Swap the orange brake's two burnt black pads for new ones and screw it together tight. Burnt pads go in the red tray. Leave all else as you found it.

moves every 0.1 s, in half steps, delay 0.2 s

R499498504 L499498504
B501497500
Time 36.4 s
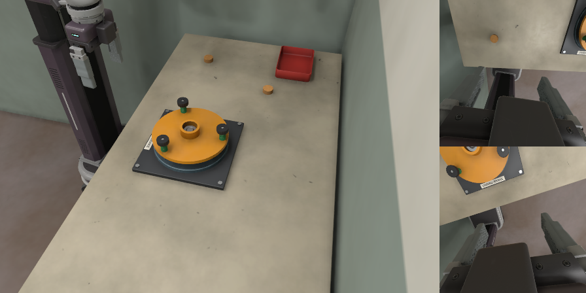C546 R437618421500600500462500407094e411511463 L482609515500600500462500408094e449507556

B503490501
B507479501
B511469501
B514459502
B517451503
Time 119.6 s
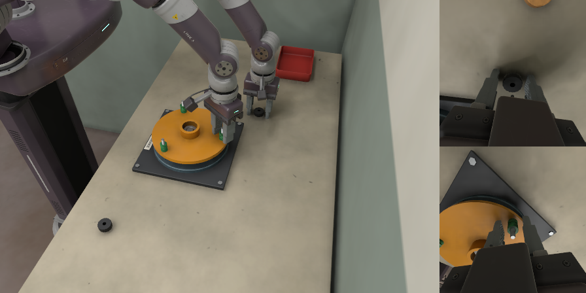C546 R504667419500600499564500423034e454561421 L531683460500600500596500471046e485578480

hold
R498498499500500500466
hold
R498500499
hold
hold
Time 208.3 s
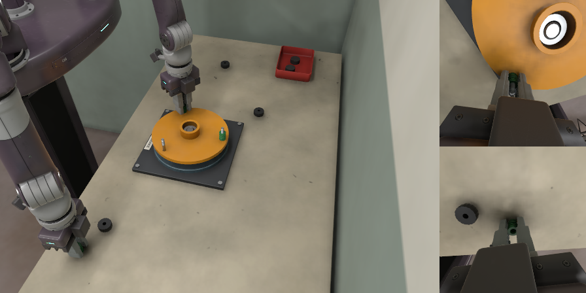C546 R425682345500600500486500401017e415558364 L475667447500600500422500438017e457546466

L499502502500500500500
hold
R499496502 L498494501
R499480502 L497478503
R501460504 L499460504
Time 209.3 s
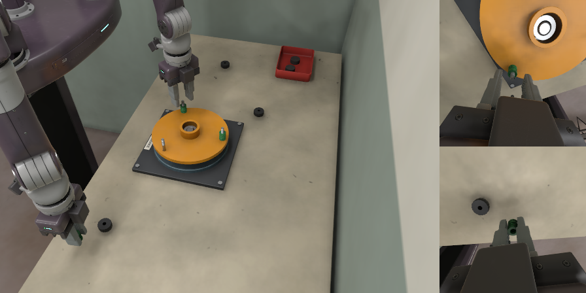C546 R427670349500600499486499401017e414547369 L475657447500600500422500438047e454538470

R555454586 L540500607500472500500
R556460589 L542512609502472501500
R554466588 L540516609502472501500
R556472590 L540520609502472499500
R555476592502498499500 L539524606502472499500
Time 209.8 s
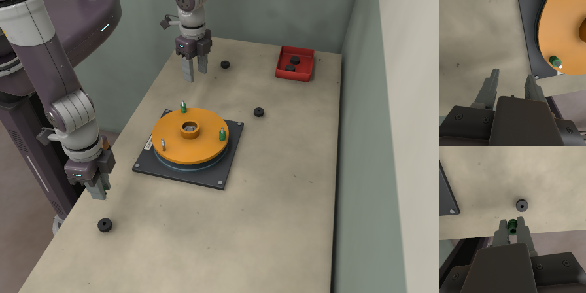C546 R440656368499600499486499401017e421534386 L485653471500600499438499422047e460533485

R557480593 L539528606502472499500
R557484591 L540530607502472499500
R557490591 L539534605502472499500
R557498591 L539536605502472499500
R550512581 L534540599501472498500
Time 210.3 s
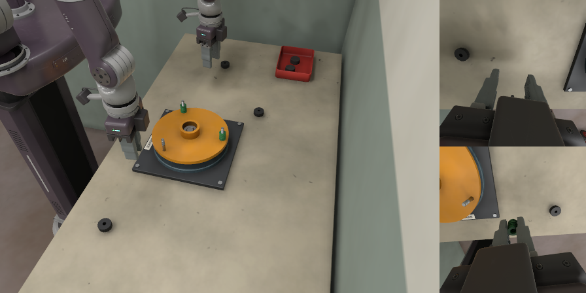C546 R455650391500600499487499401017e427530403 L496660497499600499459499409047e470539502

R540522563 L531542590501472498500
R523526538 L524538569502472499500
R506522514 L517528549502474499500
R498512499500500500500 L507516525502484499500
R497502497
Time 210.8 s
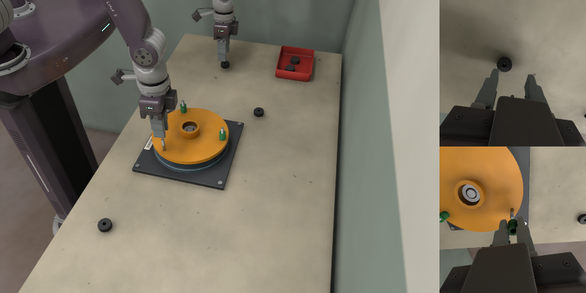C546 R467654409500600500487500401017e435535414 L505670521500600499483499401047e477549518

hold
hold
hold
hold
R497500497 L499498498
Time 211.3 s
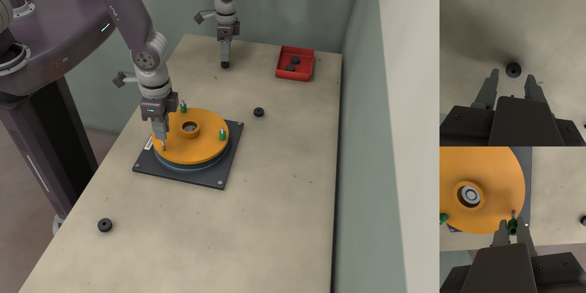C546 R467655409500600500487500401017e436536414 L506672524500600500490500401047e478552520

L499498496
R497500497
hold
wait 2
R496500499 L496514499
R497504497 L494532498
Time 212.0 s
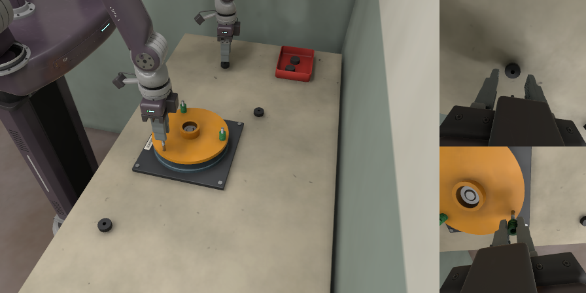C546 R467655409499600500487500401017e436536414 L506672524500600500490500401047e478552520

R497514497 L494540498
R498520499 L498536499
L498524499
R498504499 L496514499
hold
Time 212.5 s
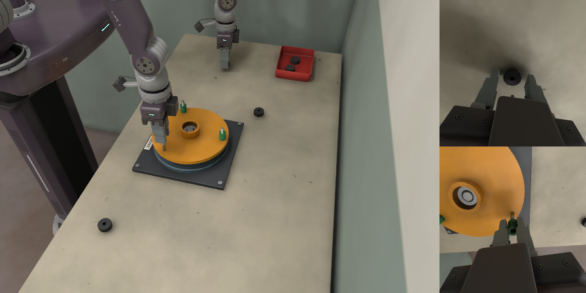C546 R467658409499600500487500401017e437538413 L506680524500600500490500401047e481558520

hold
L498498499500500500460
L498498499500500500460
L500498500500500500460
L499498498500500500490
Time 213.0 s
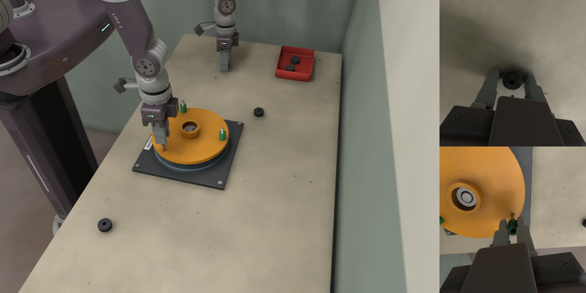C546 R467659409500600500487500401017e437538413 L506682524500600500490500401047e481560520

L498498499500500500490
L496498499500500500490
L498498499
hold
hold
hold
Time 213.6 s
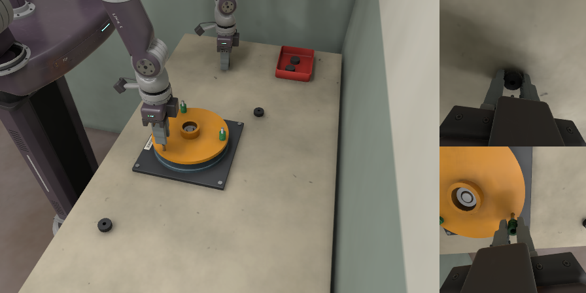C546 R467659409499600500487500401017e437538413 L506682524500600500490500401030e481560520

hold
R498516499
R498530499
R496536499
R496532499501500498500
R496524499
R498514499
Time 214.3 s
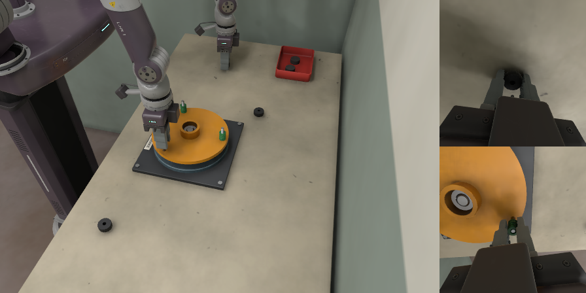C546 R467663409499600500487500401017e440543413 L506682524500600500490500401030e481560520

R498506499
hold
hold
R498502499500500500517
hold
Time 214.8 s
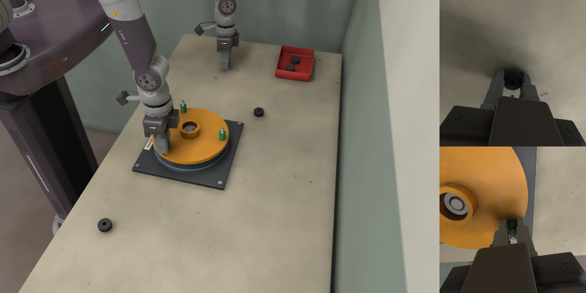C546 R467667409500600500487500401017e441545413 L506682524500600500490500401030e482560520

hold
hold
R496496499 L498494499
R498480499 L498478499
R498460499 L497458495
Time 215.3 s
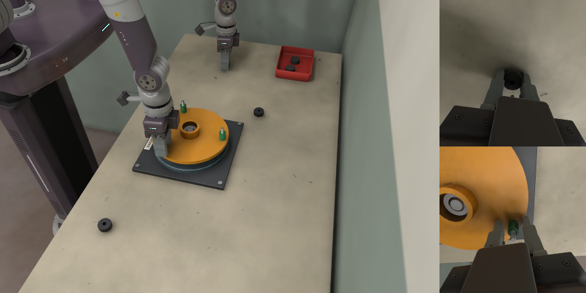C546 R467668409500600500487500401034e442546413 L506682524500600500490500401030e481560520

R498442499 L488432478500498500500
R493436494500498500513 L480414455
R478448469500484500500 L471418432
R462468442500472500500 L464434415
R453490424500464500500 L461446402
